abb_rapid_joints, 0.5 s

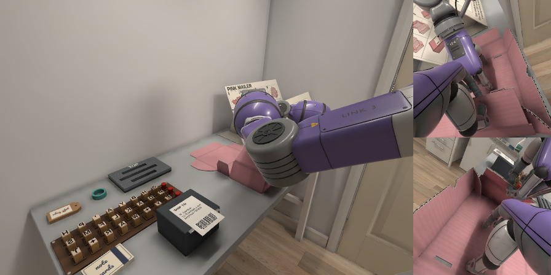R joints 60 22 -34 72 71 -82 -67, 505 -96 17, -4 0 -100, 2 100 0, 46, tips 15 6 125, 15 90 126, 6 44 73, -10 40 65. L joints 80 20 -65 84 66 -76 -19, 502 1 86, -7 23 -97, -28 93 24, 0, tips 16 -33 106, 19 -51 109, 7 -45 63, -10 -43 56. Torso joints 461. Base. Camera 177 614 449, 62 -68 -39, -73 -68 1
T_ROB_R: MoveAbsJ [59.9,22.0,-34.1,72.0,70.9,-82.3,-66.8], vmax, fine, tool0;
T_ROB_R: g_MoveTo 45.8;
T_ROB_R: Set_thumb [15.2,5.9,125.1];
T_ROB_R: Set_index [14.5,89.7,125.8];
T_ROB_R: Set_middle [6.3,43.7,72.6];
T_ROB_R: Set_ring [-9.9,40.3,64.6];
T_ROB_L: MoveAbsJ [79.9,20.2,-64.7,83.8,65.7,-76.2,-19.4], vmax, fine, tool0;
T_ROB_L: g_MoveTo 0.0;
T_ROB_L: Set_thumb [16.3,-32.8,105.7];
T_ROB_L: Set_index [19.1,-50.6,108.8];
T_ROB_L: Set_middle [6.7,-44.6,62.8];
T_ROB_L: Set_ring [-9.9,-43.0,55.7];
Set_torso [460.6];
Set_base [0.0,0.0,0.0];

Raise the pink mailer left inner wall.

T_ROB_R: MoveAbsJ [59.4,21.7,-34.3,70.1,70.8,-81.7,-68.3], vmax, fine, tool0;
T_ROB_R: g_MoveTo 52.4;
T_ROB_R: Set_thumb [14.6,1.4,124.4];
T_ROB_R: Set_index [15.0,93.3,125.6];
T_ROB_R: Set_middle [6.4,43.8,72.1];
T_ROB_R: Set_ring [-9.9,40.3,64.7];
T_ROB_L: MoveAbsJ [79.6,25.9,-62.0,87.3,68.6,-77.0,-22.2], vmax, fine, tool0;
T_ROB_L: g_MoveTo 3.3;
T_ROB_L: Set_thumb [16.6,-29.7,106.4];
T_ROB_L: Set_index [19.1,-53.0,109.6];
T_ROB_L: Set_middle [6.6,-44.6,62.7];
